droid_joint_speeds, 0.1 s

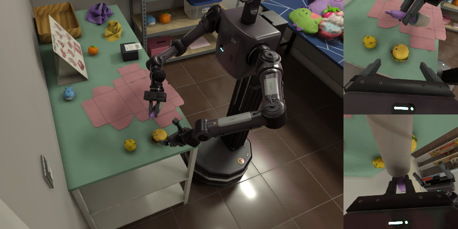R joints 38 19 -41 89 -53 -27 58, 577 69 940, 39 68 -62, -80 58 13, 21. L joints 88 62 -111 90 -34 32 -129, 540 210 909, 15 -69 -71, -97 -23 2, 110. Torso joints 745. Base. Camera 917 955 2015, -30 -59 -75, -91 41 4

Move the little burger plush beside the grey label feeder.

[-0.04, 0.56, -0.23, 0.33, 0.24, 0.58, -1.59, 1.00, -0.12, -0.08, 0.00, -0.15, 0.14, 0.17, -0.06, 0.00, 0.001, 0.000, 0.000, 0.00]
